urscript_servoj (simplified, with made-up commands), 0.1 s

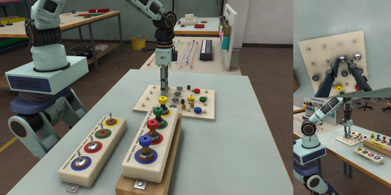R joints 32 49 57 107 -51 54 44, 502 79 897, 0 0 -100, -8 100 0, 27. Torso joints 368. Base. Camera 661 -720 1277, -26 85 -46, 96 27 -3
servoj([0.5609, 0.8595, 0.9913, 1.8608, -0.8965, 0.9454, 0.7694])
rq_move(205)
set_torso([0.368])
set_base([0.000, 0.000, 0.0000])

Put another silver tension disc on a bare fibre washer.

servoj([0.5887, 0.8465, 1.0330, 1.8606, -0.8867, 0.9784, 0.7631])
rq_move(212)
set_base([0.000, 0.000, 0.0001])
